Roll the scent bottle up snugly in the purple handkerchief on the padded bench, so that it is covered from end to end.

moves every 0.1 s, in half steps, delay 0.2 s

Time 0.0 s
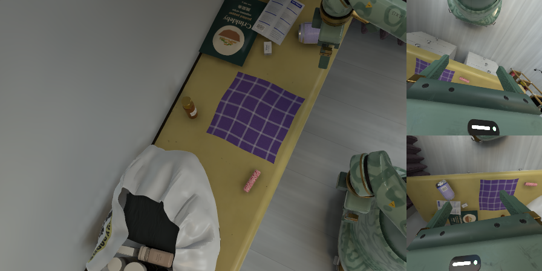C571 R541737376501600500472500404110e602686338 L548753286500600500472500404110e589691228

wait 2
R496498500503494501500
R487496502510488502500
R477492502515480504500e501500502
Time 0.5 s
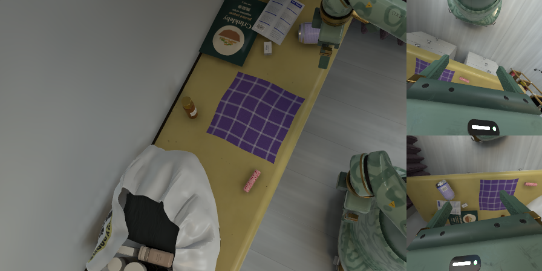C571 R541737376501600500472500404110e602686338 L548753286500600500472500404110e589691228

R465488501520472506500e502502504
R455484499527464509500e503502501
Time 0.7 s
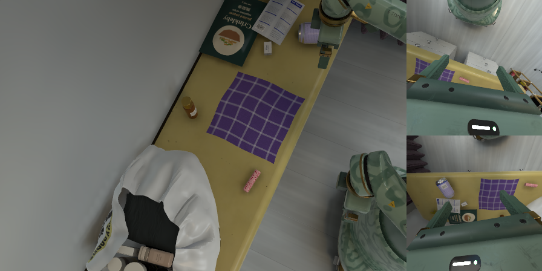C571 R539737376500600505478504403110e602686338 L548753286500600500472500404110e589691228

R444478494530456512500e504500500
R433472486535448512500e504500500
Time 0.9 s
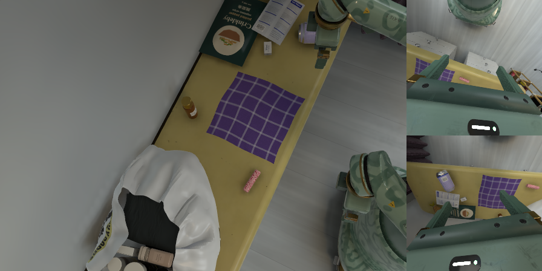C571 R535736377496599513490512401110e602686338 L548753286500600500472500404110e589691228

R423466473538440515500e504502500
R413460453543434519500e508504498
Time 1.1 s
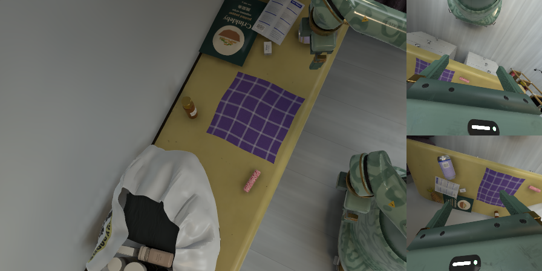C571 R528733376489597523506524403110e602686338 L548753286500600500472500404110e589691228

R406454430546426522500e511504499
R404450402547422524500e511504499
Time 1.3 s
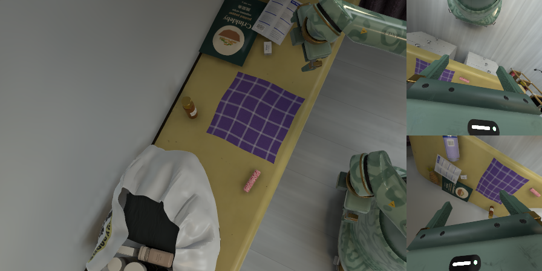C571 R519729373477591534527539412110e603687338 L548753286500600500472500404110e589691228

R405442377550414529500e512504503
R415430375559410534500e516504515
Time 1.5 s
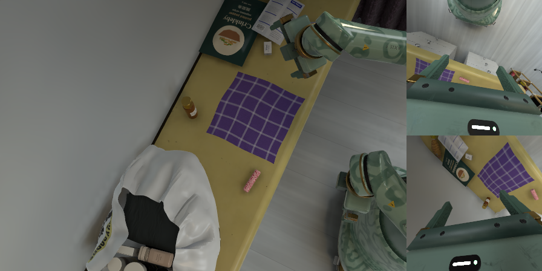C571 R509724364459582540546556431110e603687338 L548753286500600500472500404110e589691228

R431410407578410538500
R449388458601416543500
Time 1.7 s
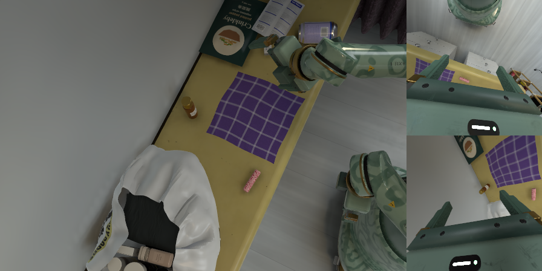C571 R499718351438569538556573461110e605687339 L548753286500600500473500404110e589691228

R469374491619424545500e528500586
R488370484631428546500e528492595
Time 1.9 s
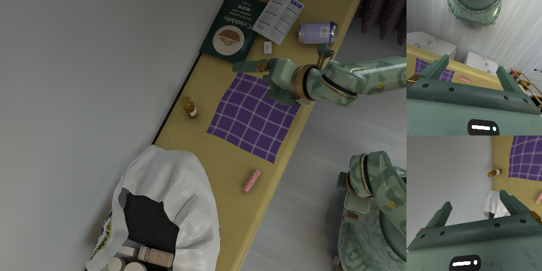C571 R492707342418547533551586505110e607688346 L548753286500600500472500404110e589691228

R503378445628428545500e518482598
R513394394609422545500e497470590
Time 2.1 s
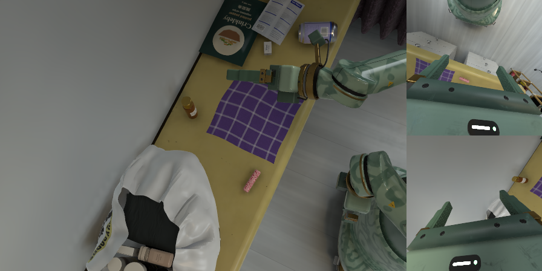C571 R489693342405519523529578556110e610687356 L548753286500600500472500404110e589691228

R523414349585414543500e468458580
R534440326564406531500e441446571
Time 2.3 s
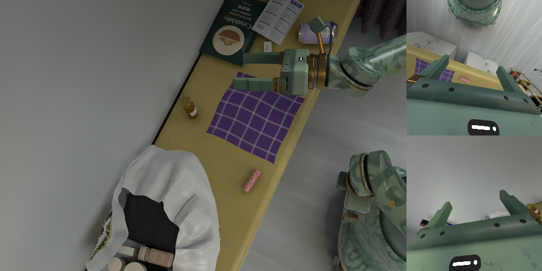C571 R489681334400497500498546589110e610684366 L548753286500600500472500404110e589691228

R551474335554406516500e428436562
R570510369553412503500e431430555
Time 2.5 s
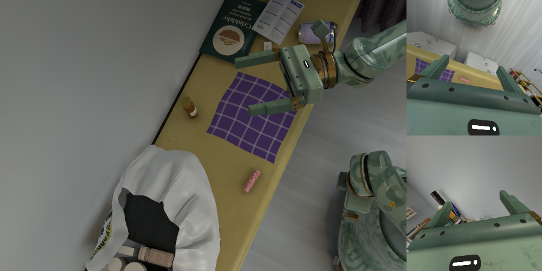C571 R492673316407489465463517591110e603678373 L548753286500600500473500404110e589691228

R582542412555420494500
R584568457560430487500
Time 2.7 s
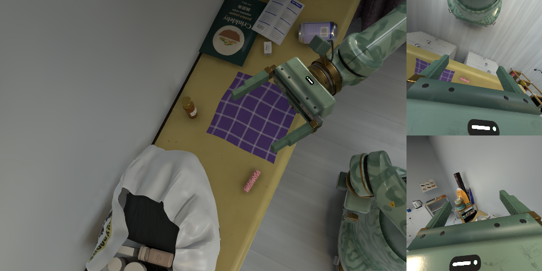C571 R498672299425495434434498576110e596671379 L548753286500600500473500404110e589691228

R578580500563442483500
R567584537562454481500
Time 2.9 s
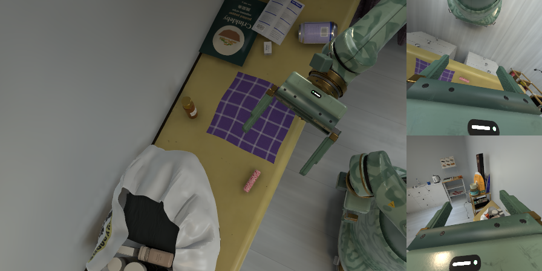C571 R507678291446513417416487553110e590663385 L548753286500600500472500404110e589691228

R557580563561464479500
R547570584559472480500
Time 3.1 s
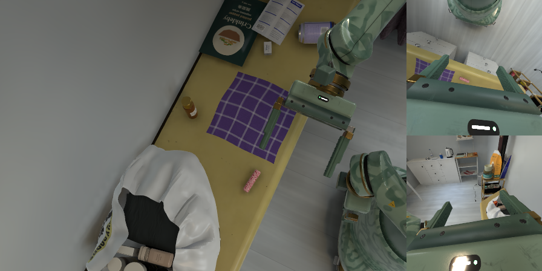C571 R515687292464536414407483532110e587655389 L548753286500600500472500404110e589691228

R538558593556478482500
R530546594549486483500
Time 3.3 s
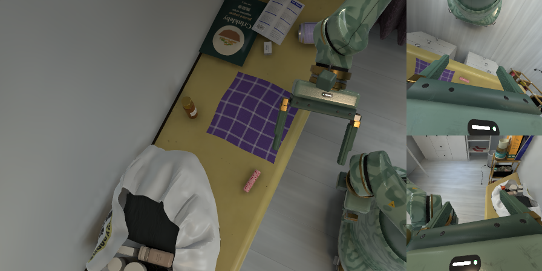C571 R521696299478557421403485517110e585648392 L548753286500600500472500404110e589691228

R523534589542490486500
R518522578534494488500
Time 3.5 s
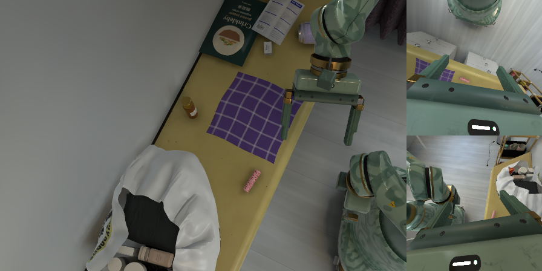C571 R525702310487572432401489507110e584642395 L548753286500600500472500404110e589691228

R513514563527496491500
R506506544520498495500
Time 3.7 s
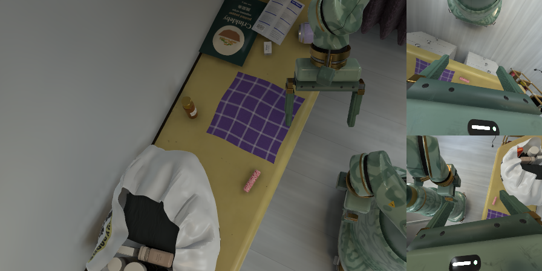C571 R527705319493582443400493503110e584639396 L548753286500600500472500404110e589691228

R502502523512498497500
R502500508
